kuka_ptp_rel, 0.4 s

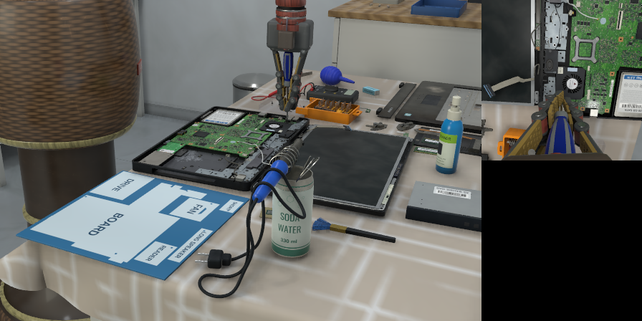R joints 19 30 40 86 1 24 88, 550 -179 66, 0 0 -100, -95 31 0, 11. Torso joints 265. Base. Camera 416 -1443 457, 2 92 -39, 100 -2 1

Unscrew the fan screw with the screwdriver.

PTP_REL {A1 -0.15, A2 0.13, A3 -0.01, A4 -0.33, A5 -0.37, A6 0.39, A7 -46.92}
GRIP(1.4)
